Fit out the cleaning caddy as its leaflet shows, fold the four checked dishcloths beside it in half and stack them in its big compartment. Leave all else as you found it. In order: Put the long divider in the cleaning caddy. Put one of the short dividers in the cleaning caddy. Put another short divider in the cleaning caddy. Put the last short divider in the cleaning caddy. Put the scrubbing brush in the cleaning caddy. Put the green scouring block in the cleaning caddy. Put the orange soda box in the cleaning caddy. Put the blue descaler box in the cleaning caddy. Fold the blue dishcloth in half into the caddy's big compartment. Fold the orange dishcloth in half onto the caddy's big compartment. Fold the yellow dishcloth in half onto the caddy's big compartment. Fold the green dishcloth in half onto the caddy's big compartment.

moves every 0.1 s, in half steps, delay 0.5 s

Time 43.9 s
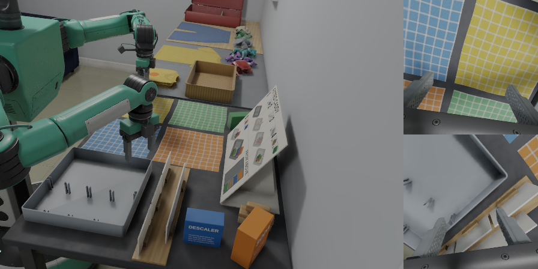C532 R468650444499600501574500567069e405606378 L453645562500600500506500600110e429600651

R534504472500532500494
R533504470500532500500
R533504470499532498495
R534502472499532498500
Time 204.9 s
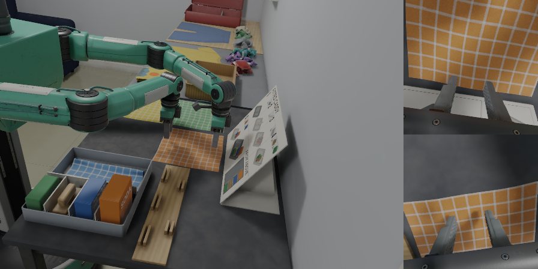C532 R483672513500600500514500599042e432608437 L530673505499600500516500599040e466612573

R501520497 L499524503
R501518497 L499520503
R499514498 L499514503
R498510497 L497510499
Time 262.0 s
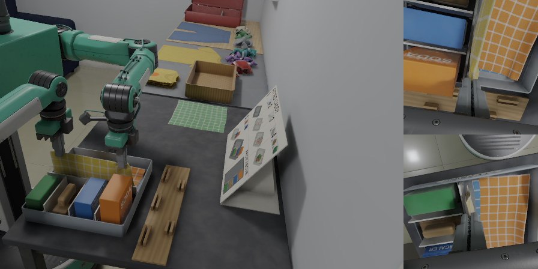C532 R408649439500600501515500599001e373608355 L457650432500600500515500599002e457597524

hold
R498502508 L497500507
R499506513 L498506511
R501510516 L500510517
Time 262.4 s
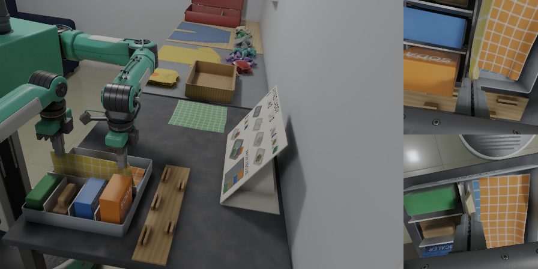C532 R408649439500600501515499599001e373608355 L456650432500600500515500599002e457597524

R501514519 L502514520e507500517
R500514522497500499500 L500514522e508506519
R500514522 L500514522497500499500e510512522
R502514523497500499500 L502514523496500501500e511514524
R502514523497500499500 L502514523e510512525
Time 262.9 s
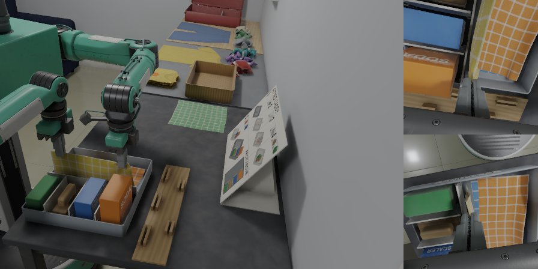C532 R408651441500600500515500599001e375608356 L456651434500600500515500599002e458598526

R503514522496500501500e527502515 L502514520496500501500e509508523
R502514520 L502514520e509510523
R500514522497500499500 L502512520496500501500
R500516522496500501500 L499514520
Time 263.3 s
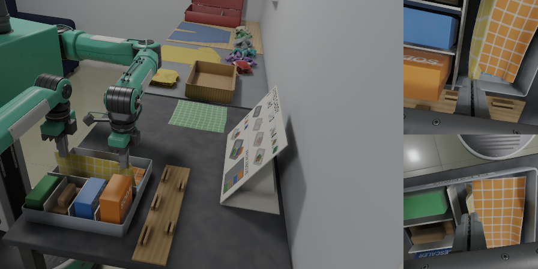C532 R409654445500600499515502599001e381610359 L457655438500600498515502599002e460599531

R502514520 L500516522497500499500
R501516519497500499500 L502516520496500501500
R499516520497500499500 L501516519
R500516522496500501500 L502516520497500499500
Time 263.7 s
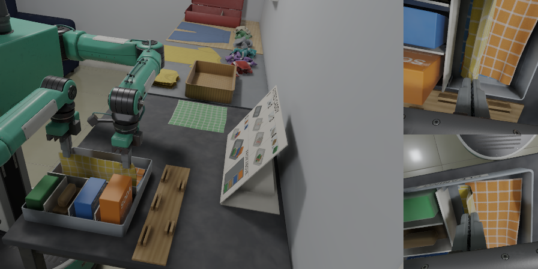C532 R410658450499600496515504599001e387611363 L458658442499600495515505599002e462601537

R502516520496500501500 L502516520496500501500
R502516520496500501500 L502516520
R501516519 L501516519496500501500
R501516519497500499500 L501514519
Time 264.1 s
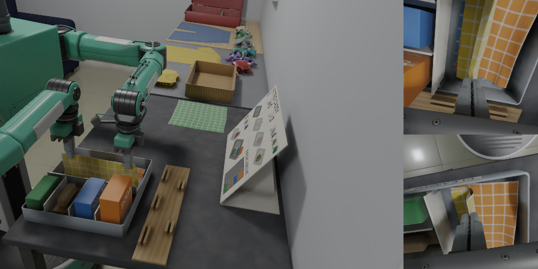C532 R410661453499600494515506599001e393613367 L458662446499600493515507599002e464604542

R499514520497500499500 L500514522497500499500
R500514522496500501500 L500516522496500501500
R502514520496500501500 L502516520
R502514520496500501500 L502514520497500502500
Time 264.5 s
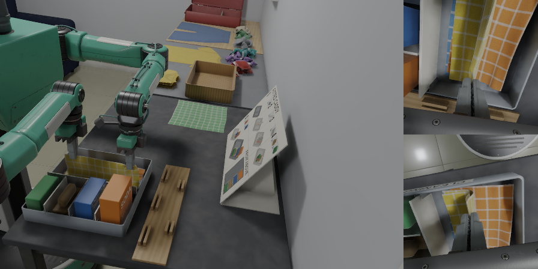C532 R411665457498600491515509598001e398615371 L459666450499600490515510598002e465606547

R500516522 L502514520496500501500
R500516522497500499500 L501514519
R500514522497500499500 L502514520497500499500
R502514520496500501500 L502514520496500501500
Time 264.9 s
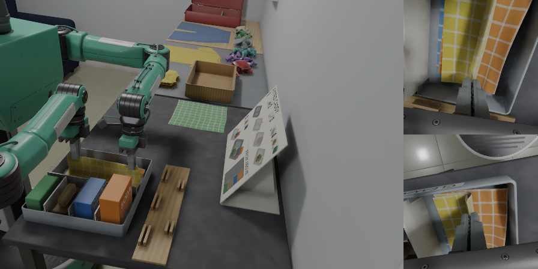C532 R411669461498599488515512598001e403617376 L459670454498599488515512598002e466609552

R502514520496500501500 L502514520
R501514519 L501514519497500499500
R500510514497500499500 L499510516497500499500
R499508513 L501506512498500501500
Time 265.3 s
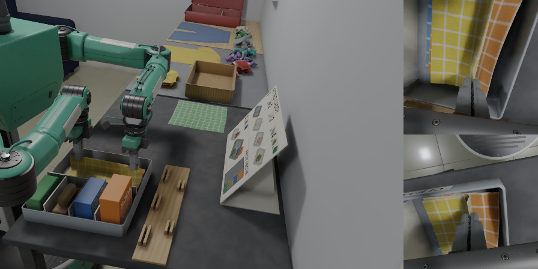C532 R412672465498599486515514598001e408619382 L460673458498599486515514598002e467612558

L500502507498500501500e500500507
hold
L497498499
hold
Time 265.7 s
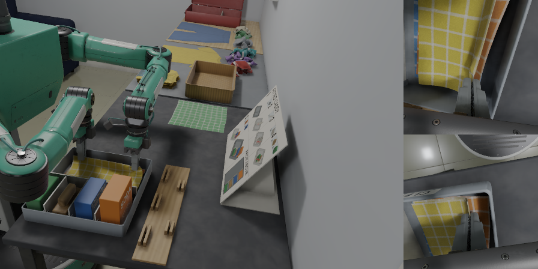C532 R413675469498599484515516598001e411621386 L460676462498599484515517598002e467614563

hold
hold
hold
hold
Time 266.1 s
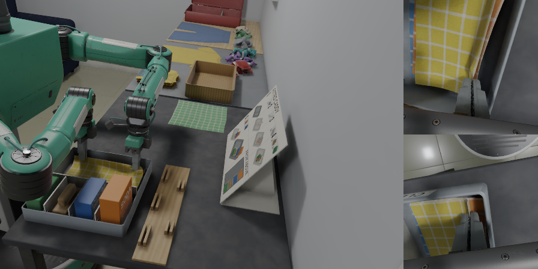C532 R413676470498599483515517597001e412622387 L460677462497598483514517597002e467614564

R499498498
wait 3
R499496498 L498496497
R497494495 L498494494
R496490491 L498488489502500499500
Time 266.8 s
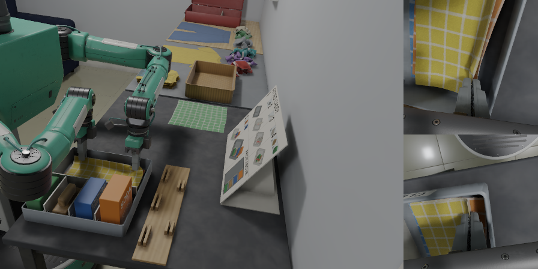C532 R413676469498599483515517598001e412621387 L460677462497599483514517597002e467614564

R495486486503500501500 L496486488
R496482483504500499500 L496482483504500499500
R496480481504500499500 L496480481504500499500
R495478479 L497478478504500499500
R495480479503500501500 L498478480
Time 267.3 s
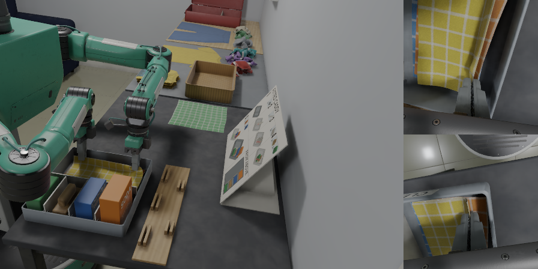C532 R412674468498599484515517598001e411621386 L460675461498599484515516598002e467613562

R496480481504500499500 L495478479502500499500
R495478482 L496478481503500498500
R495478482503500501500 L496476481504500499500
R496478481503500501500 L497476482504500499500
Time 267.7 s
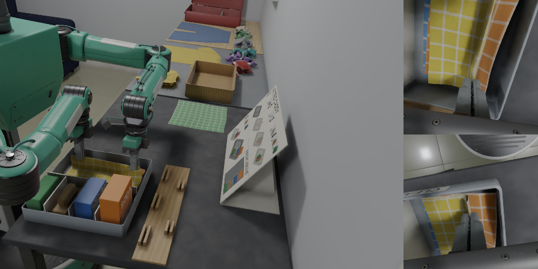C532 R412671464498599486515514598001e407618380 L460672457498599487515513598002e466611556

R496476483504500499500 L496476483
R496474483 L496476483502500499500
R496474483502500499500 L497474485503500498500
R495474486503500501500 L497474485503500498500e493480473
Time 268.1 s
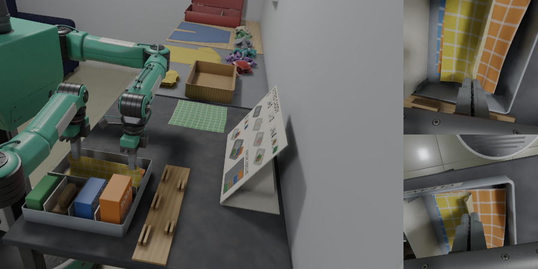C532 R411667459498599489515511598001e402616375 L459667452498599489515511598002e466608550

R497476485503500501500 L497474485e494482477
R497474485503500501500 L494474485503500501500e493486476
R496474483502500499500 L497474485504500499500e492486474
R494474485502500499500 L497474485
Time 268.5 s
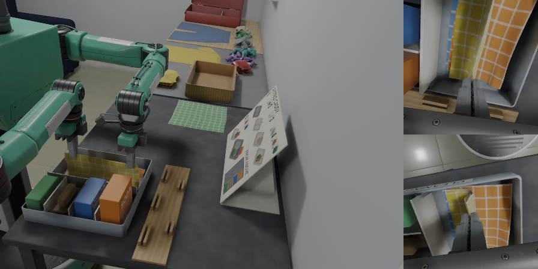C532 R410661455499600492515508599001e396613370 L459662448499600492515508599002e465605545

R494476485503500501500e474482479 L495474486502500499500
R497476485503500501500e474484479 L494474485503500501500
R496478483504500499500 L495478482504500499500
R496480481504500499500 L496480481503500498500
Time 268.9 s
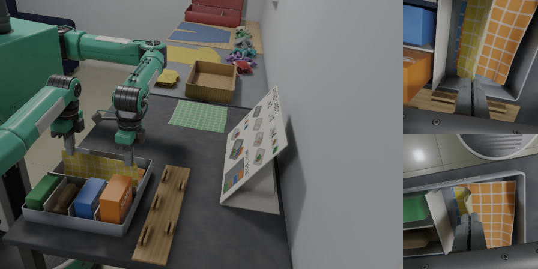C532 R410656451499600494514506599001e392611366 L458656444499600495515505599002e463601540

R494482477504500499500 L495484479503500498500
R496486476504500499500 L496486476504500499500
R495492475 L495490475
R495496475 L495494475502500499500
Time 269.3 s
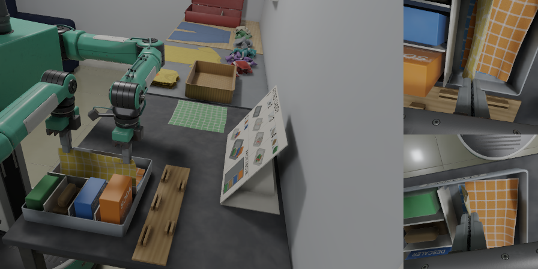C532 R409651448499600497514503599001e385607362 L458652440499600497515503599002e461598535

R495496479 L495496479
R496498481 L495498482
R495498486 L498498487
R497498492 L498498489
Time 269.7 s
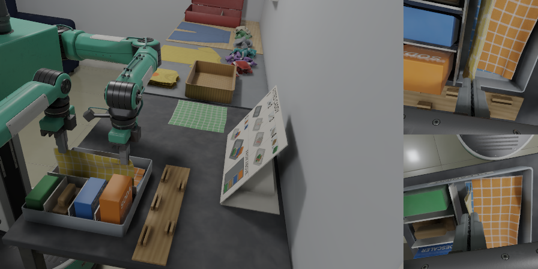C532 R409649442500600500515500599001e377607357 L457650435500600500515500599002e458596528

R498498497 L498498497
hold
hold
hold
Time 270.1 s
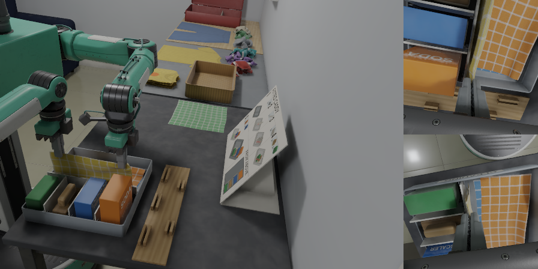C532 R408649437500600500515500599001e371608355 L456649430500600500515500599002e456596523

hold
hold
hold
hold
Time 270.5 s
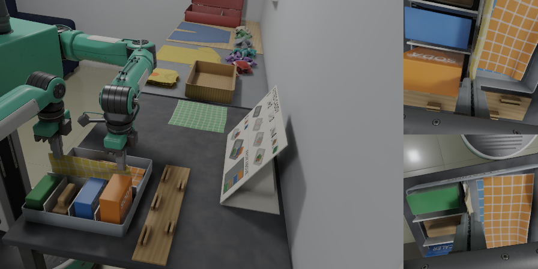C532 R408649437500600500514500599001e371608354 L456649429500600500515500599002e456597522

hold
R498498504
L499498506
hold
R499498503 L499498503
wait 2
R498502504 L499500503
R499506506 L498504504
R500510507 L500510507
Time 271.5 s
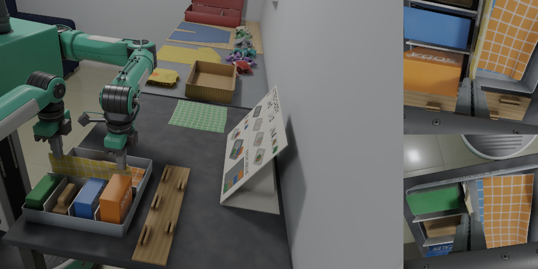C532 R408649437500600500514500599001e371608354 L456650430500600500515500599002e456597522

R501510509 L500512510
R500506514 L500508514
R501502519 L500502517e505498511
R500500522 L501498519e506496515
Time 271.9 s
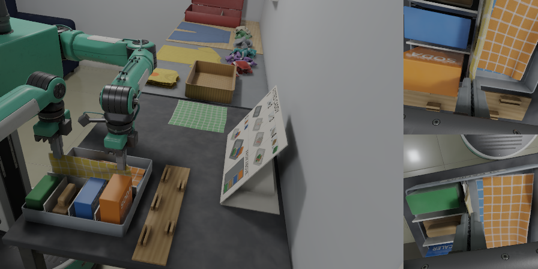C532 R408649437500600500514500599001e371608354 L456650430500600500515500599002e456597522

R501500519 L502498520e506500513
R501500519 L502500520e507502517
R501500519 L501500519
R500498517 L499498516
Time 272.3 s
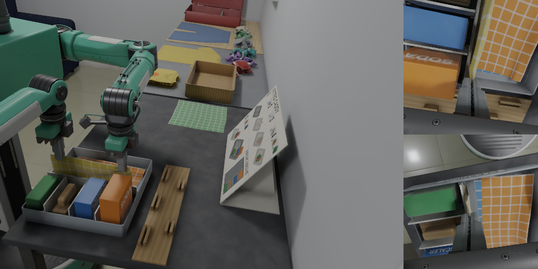C532 R408651439500600500514500599001e374609356 L457652432500600500515500599002e457598525

R499498513 L499498513
R500498507
hold
hold
